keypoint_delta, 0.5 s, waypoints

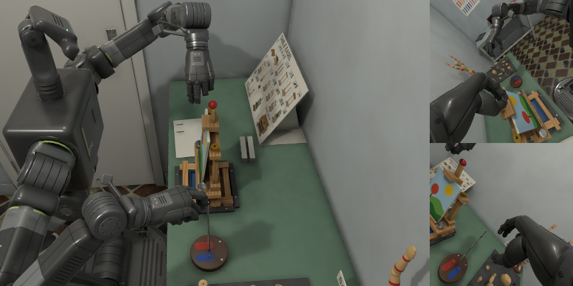R -63 711 483, 37 91 20, 80 -42 43, 46, tips 15 16 124, 24 77 125, 6 77 125, -10 40 66, -21 39 59. L -59 626 807, 1 100 0, -6 0 100, 0, tips 16 -42 123, 24 -51 125, 6 -49 125, -10 -41 60, -22 -40 55. Base. Camera 1021, 0 71 71, 100 0 0

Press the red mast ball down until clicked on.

R500500500503498502496502498i500500500m500500500r500500500l500500500 L393499493499501516501501487t500510501i500490500m500488501r500500504l501501504 B500500500
